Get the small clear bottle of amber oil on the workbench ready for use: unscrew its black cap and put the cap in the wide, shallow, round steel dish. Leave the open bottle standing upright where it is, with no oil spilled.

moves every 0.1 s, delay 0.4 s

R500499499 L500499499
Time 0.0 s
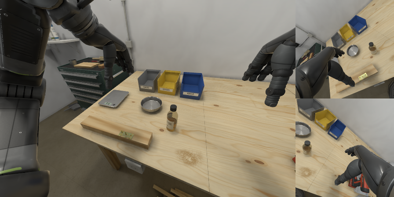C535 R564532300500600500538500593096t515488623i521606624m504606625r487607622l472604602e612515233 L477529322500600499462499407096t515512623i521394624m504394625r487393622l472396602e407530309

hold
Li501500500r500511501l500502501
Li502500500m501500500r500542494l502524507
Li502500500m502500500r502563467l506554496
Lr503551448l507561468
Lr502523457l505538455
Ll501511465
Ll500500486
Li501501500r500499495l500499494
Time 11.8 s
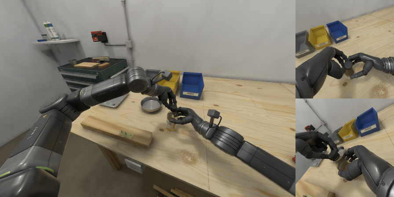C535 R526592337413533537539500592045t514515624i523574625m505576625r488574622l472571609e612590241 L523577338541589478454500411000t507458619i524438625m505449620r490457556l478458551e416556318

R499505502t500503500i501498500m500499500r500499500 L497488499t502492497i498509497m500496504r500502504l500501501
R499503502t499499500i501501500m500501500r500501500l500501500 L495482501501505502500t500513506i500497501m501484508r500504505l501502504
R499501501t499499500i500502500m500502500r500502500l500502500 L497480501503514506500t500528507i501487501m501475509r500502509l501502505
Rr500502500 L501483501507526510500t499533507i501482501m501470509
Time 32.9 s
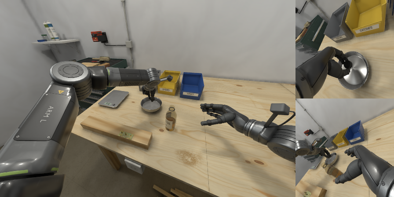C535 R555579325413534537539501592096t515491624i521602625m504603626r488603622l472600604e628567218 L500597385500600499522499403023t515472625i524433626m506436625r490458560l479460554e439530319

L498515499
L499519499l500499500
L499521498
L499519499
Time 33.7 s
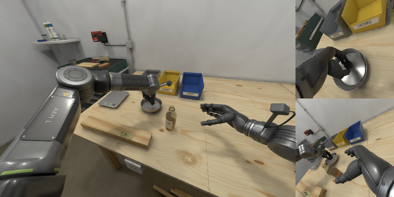C535 R555579325413534537539501592096t515491624i521602625m504603626r488603622l472600604e628567218 L500606385500600499522499403023t516473624i524434626m506436625r490459561l478460555e439535320

L499498499t500501500i500499500m500499500
Lt500502500i500498500m500498500
Lt501502500i500497500m500497500
Lt501503500i500497500m500496500
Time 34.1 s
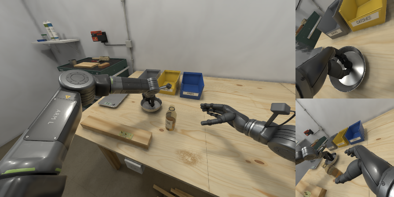C535 R555579325413534537539500592096t515491624i521602625m504603626r488603622l472600604e628567218 L499609385500600499522499403024t515473624i524433626m506436625r490459561l478460555e439537321

Lt500508500i500492500m500491501r500500502l500500501
Lm500491501l500500502
hold
Lr500500502l500500502
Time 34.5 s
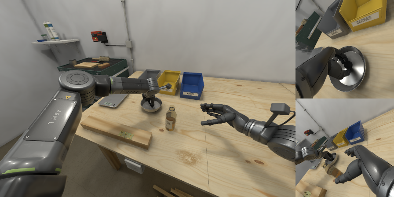C535 R555579325413534537539501592096t515491624i521602625m504603626r488603622l472600604e628567218 L499609385500600499522499403028t515475624i524431626m506434625r490459561l478460555e438538321

Lm500499500
Lr500500502
Lt500502500i500498500m500497500r500500502
L499498499l501501502
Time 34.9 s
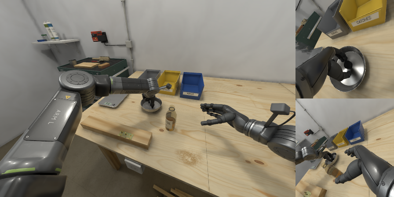C535 R555579325413534537539501592096t515491624i521602625m504603626r488603622l472600604e628567218 L499609385500600499522499403044t515483624i524424626m506424625r490459564l478460558e438538321

L500494499m500498500
L500486499l500501501
L500473499
L500457499
Re500499501 L500446499l501500500e499477493
L500442499e501475492
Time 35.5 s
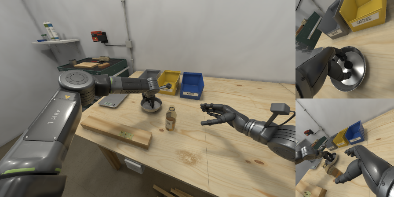C535 R555579325413534537539501592096t515491624i521602625m504603626r488603622l472600604e628567218 L499608385500600499522499403048t515484624i524422626m506422626r490459566l479461560e438537321

L500450499e504479493
L500462499
L500478499
L500487500
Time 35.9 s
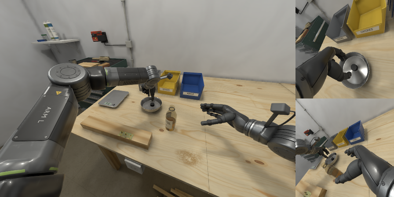C535 R555579325413534537539501592096t515491624i521602625m504603626r488603622l472600604e628567218 L500591385500600500522500403048t515485624i524422626m506422626r490459566l479461560e437531319

hold
hold
hold
hold
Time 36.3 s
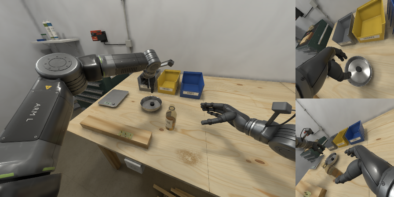C535 R555578325413534537539501592096t515491624i521602625m504603626r488603622l472600604e628566218 L499578384500600499522499403048t515485624i524422626m506422626r490459566l479461560e437524316

hold
hold
hold
hold
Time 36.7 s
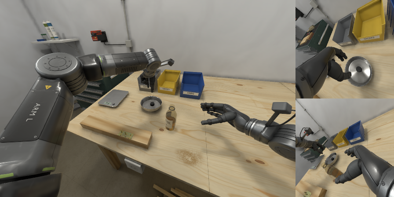C535 R555578325413534537539501592096t515491624i521602625m504603626r488603622l472600604e628566218 L500577384500600499522499403048t515485624i524422626m506422626r490459566l479461560e438524316

hold
hold
hold
hold
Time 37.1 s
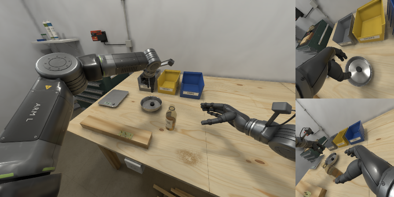C535 R555578325413534537539501592096t515491624i521602625m504603626r488603622l472600604e628566218 L500577384500600499522499403048t515485624i524422626m506422626r490459566l479461560e438524316

done
